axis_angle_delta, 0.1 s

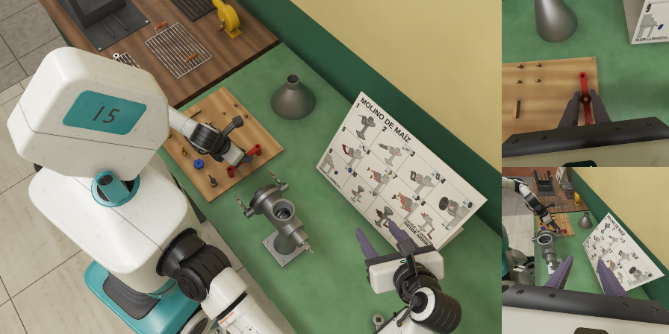R 341 -468 1157, 49 59 -64, 77 -64 0, 60. L 441 7 856, 42 -7 -91, -17 -99 0, 26. Base. Camera -42 -536 2096, 33 36 -88, 62 -78 -9

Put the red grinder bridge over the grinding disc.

left position: 0.0 0.0 1.6; rotation: -0.97 0.24 -0.05 0.1; gripper: 0.0
base: 0.0 0.0 0.0
